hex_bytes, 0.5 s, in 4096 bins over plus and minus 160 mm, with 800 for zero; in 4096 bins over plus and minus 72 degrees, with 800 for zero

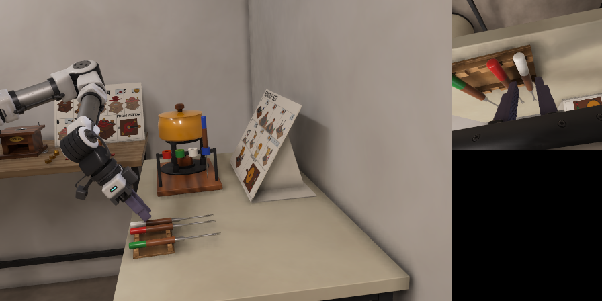R -218 392 947, 56 82 11, -19 0 98, 27. Base. Camera 445, -1 25 97, 100 6 0

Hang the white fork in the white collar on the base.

8668018FA800800800C13800800800
